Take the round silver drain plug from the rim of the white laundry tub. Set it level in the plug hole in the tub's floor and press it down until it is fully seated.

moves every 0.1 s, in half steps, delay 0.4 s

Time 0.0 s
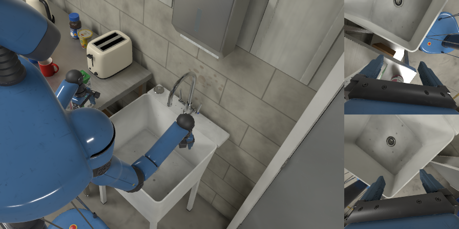C549 R541800456499599512598498518094e490759390 L425800505513599504457509410094e385767434

hold
R500496500 L509494504499498498500
R499490498502500499500 L523484511501496497500
R499484498503500496500 L543472523500492496500
R499480498504500496500 L563460535500486491496
R497472499506500495500 L573454546499482489500
R496466497508500494500 L575450554500478487500
R496462496510500493500 L572446558499476485500
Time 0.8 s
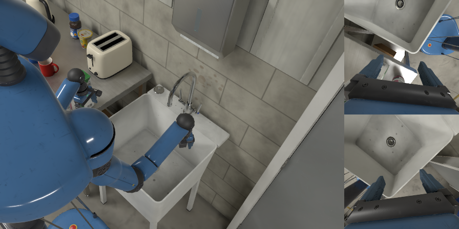C549 R541798455500599513598498518094e490759389 L429798507514599505459510409094e386767436

R494458492511500490500 L571446560498476483496
R493458490512500489500 L570446563500474482500
R494458492512500489500 L568448564500472482500
R494460492512500489500 L567448565500472482500
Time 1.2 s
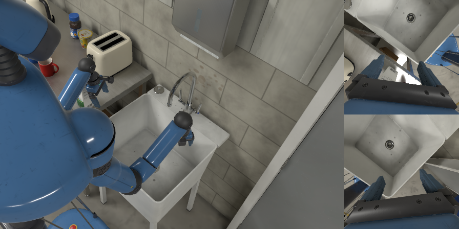C549 R540792455505598518598492518094e488760388 L445787518522597507475512404090e394765450

R492462493512500489500 L567446565500472482496
R491464491512500489500 L567446565500472482500
R492462488512500489500 L567446567500470482500
R489462488512500489500 L567446565500470482500
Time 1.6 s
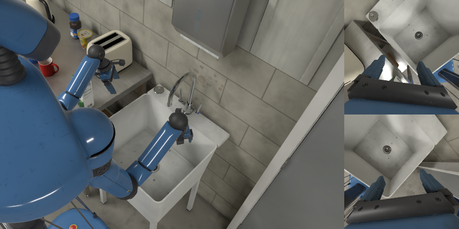C549 R539782453513595528597482516094e485762384 L461776532532594511497513401086e404760464

R489462488512500489500 L567446565502472481496
R489462488511500490500 L565446566502472481500
R489464488511500490500 L565446566501472484500
R489468488510500493500 L565446566501474484500
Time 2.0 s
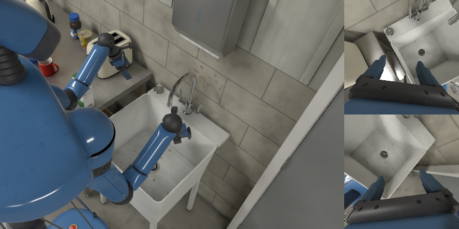C549 R536773451522590538595471514094e480764378 L478762549542588520524511403082e415749479

R490472489508500494500 L566446568501476484496
R493478490504500496500 L565446566502478486500
R494484492503500496500 L565446566500478487500
R496488496504500498500 L561450563501482488500
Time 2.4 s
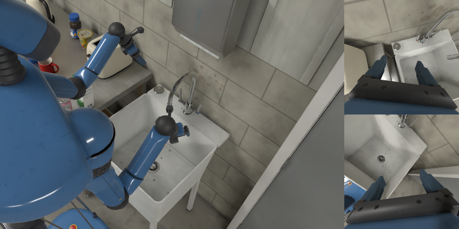C549 R534766448528585545592464511094e477765375 L491752562547583528542507410078e421741486

R496492497 L555456555501488493500
R498494496 L541466542503494496500
R498494496 L525476528502498499497
R496496497502500499500 L513488516502500499497
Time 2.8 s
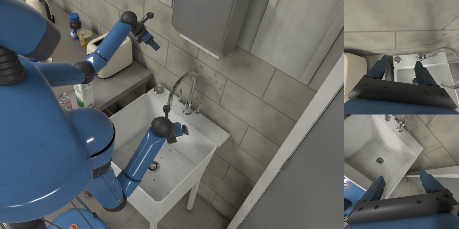C549 R533761446531582548591460510094e475766373 L505740577551578536557501418074e430726495

R497496499 L506492508502500499497
L502498504
hold
L500498500
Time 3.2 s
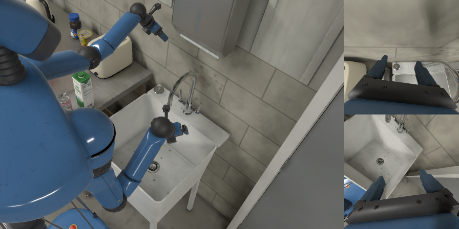C549 R532760446531582548591460509094e475766373 L513733585551577539561500421074e436710501

hold
R499500498
hold
hold
hold
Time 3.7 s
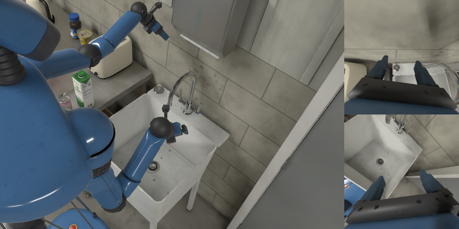C549 R532760446531581549591460509094e475766373 L514733586551577539561500421071e437707501

hold
R500500500 L500500500
R500504500 L500504500
R500510500e500510500 L500510500e500510500
R500516500e501520502 L499518498e500520500
R500524500e502528504 L499524498e500526500
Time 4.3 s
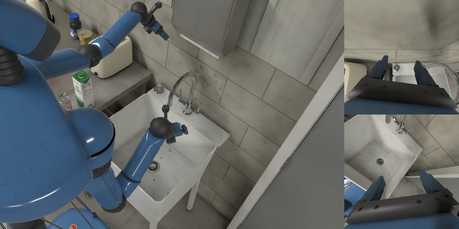C549 R532760446531581549591460509094e475766372 L514733586551577539561500421071e437707501

R500530500e501532502 L500530500e500530500
R500536500e500538500 L500536500e500536500
R500542500e499540498 L500542500e500540500
R499548498e496542496 L500548500e500542500
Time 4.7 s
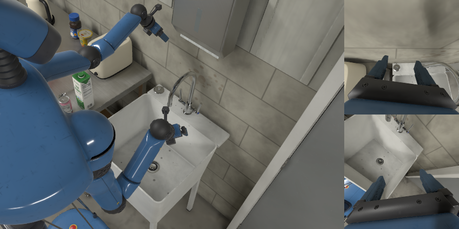C549 R532763446531581549591460509094e475768372 L514736586551577539561500421071e437710501

R499548498e496542496 L500548500e500542500
R500544500e496542497 L499544498e500542500
R500540500e500540500 L499540498e500540500
R500538500e501540502 L500538500e500540500
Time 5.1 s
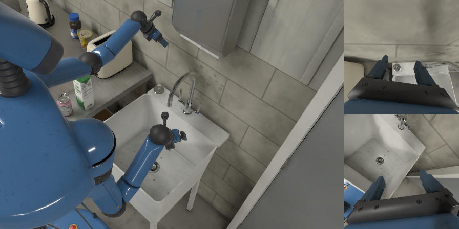C549 R532772446531582549591460509094e475776372 L514745586551577539561500421071e437718501

R500538500e501540502 L500538500e500540500
R500538500e500540500 L499540498e500540500
R500538500e500538500 L499538498e500538500
R499536498e501538502 L498536501e500536500
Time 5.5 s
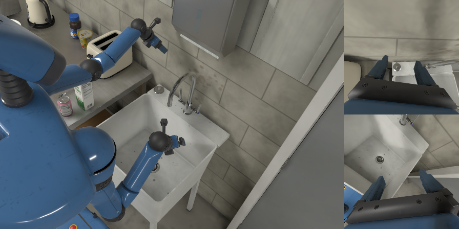C549 R532782446531582549591460509094e474785371 L514755586551577539561500421071e437727501

R499534498e501540502 L498534501e501536502
R500538500e500540500 L500538500e500540500
R500540500e500540500 L500538500e500540500
R500538500e501540502 L499538498e500540500
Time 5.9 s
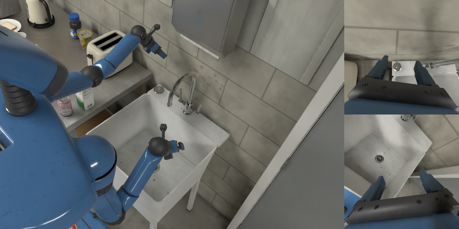C549 R532791446531582549591460509094e474794371 L514764586551577539561500421071e437736501

R500540500e500540500 L499540498e500540500
R500540500e500540500 L500540500e500540500
R499538498e500540500 L500538500e500538500
R499536498e501540502 L500536500e500538500
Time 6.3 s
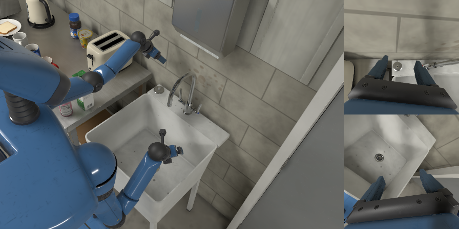C549 R532800446531582549591460509094e474803371 L514773586551577539561500421071e437745501

R500540500e500540500 L499540498e500540500
R500540500e500540500 L499540498e500540500
R498538501e501540502 L500538500e500538500
R498538501e500540500 L500538500e500538500
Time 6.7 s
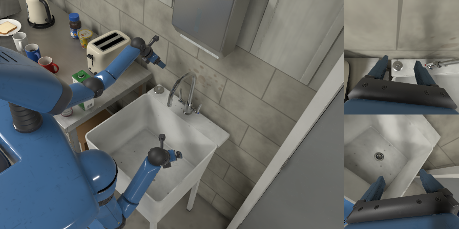C549 R532808446531582549591460509094e474812371 L514781586551577539561500421071e437754501

R500538500e500538500 L500538500e500538500
R499540498e500538500 L500538500e500538500
R499540498e500540500 L500540500e500540500
R500538500e501540502 L499540498e500540500
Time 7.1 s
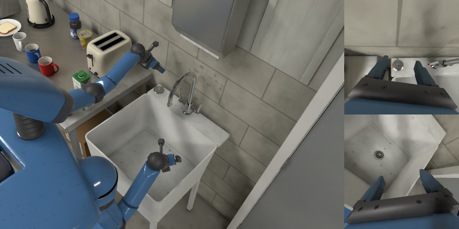C549 R532818446531581549591460509094e474823372 L514792586551577539561500421071e437765501

R500538500e501540502 L499538498e500540500
R500540500e500540500 L500538500e500540500
R500538500e501540502 L500538500e500538500
R500538500e500540500 L500538500e500538500
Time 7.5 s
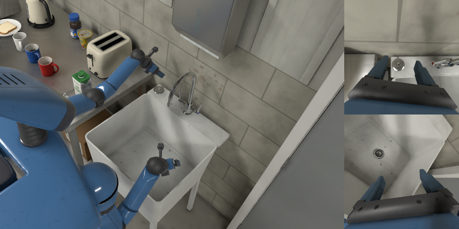C549 R532826446531582549591460509094e474830371 L514800586551577539561500421071e437772501

R499538498e500540500 L500538500e500538500
R499538498e500540500 L499538498e500540500
R500538500e500540500 L497538499e500540500
R500536500e501538502 L500536500e500538500
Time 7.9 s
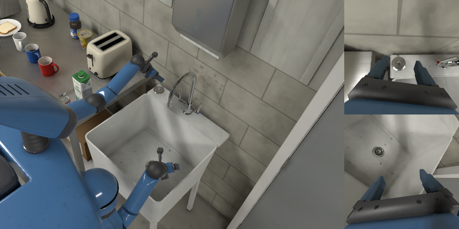C549 R532835446531581549591460509094e474839372 L514808586551577539561500421071e437781501

R500530500e504538504 L500530500e501534502
R500524500e506534508 L500524500e501530502
R500518500e504524504 L500516500e501522502
R499510498e501512502 L500508500
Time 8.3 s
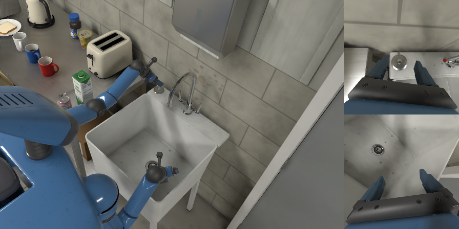C549 R532845446531582549591460509094e474850372 L514818586551577539561500421071e437792501

hold
hold
hold
hold
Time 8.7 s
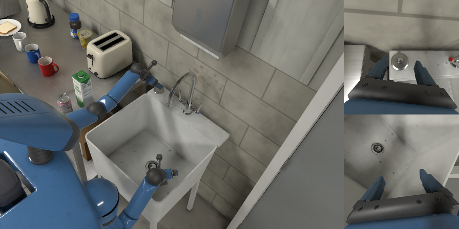C549 R532849446531582549591460509094e475855373 L514822586551577539561500421071e437797501

L504516503500500500497
L508530507500500500492
L512538510
L512540510500500500490
L508534507
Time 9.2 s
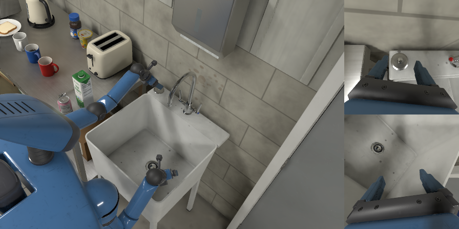C549 R532849446531582549591460509094e475855373 L514822586551577539561500421071e437797501

L507522505
L504514503
L503506501
hold
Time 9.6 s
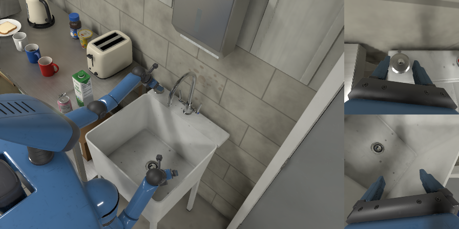C549 R532849446531582549591460509094e475855373 L517831588551577539561500421061e438793502

L500500500
hold
hold
L500500500500500500460
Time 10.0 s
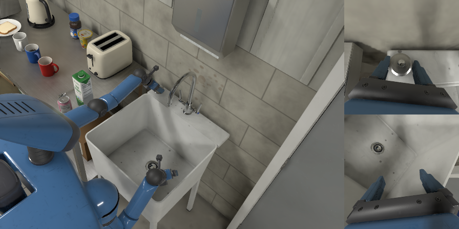C549 R532849446531581549591460509094e475855373 L518834589551577539561500421061e439791503

L500500500500500500460
L500500500500500500460
hold
hold
L499498498500500500460
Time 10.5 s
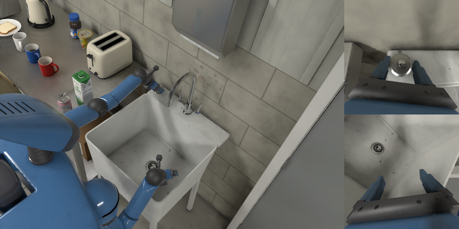C549 R532849446531582549591460509094e475855373 L518834589551577539561500421061e439790503

L499498498500500500468
hold
hold
hold
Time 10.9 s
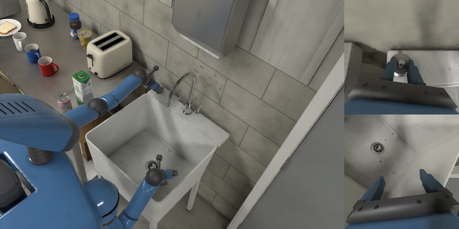C549 R532849446531582549591460509094e475855373 L518834589551577539561500421025e439790503

L500488491
L500478478
L502476454
L500476430500502500500
L500480412500514500500
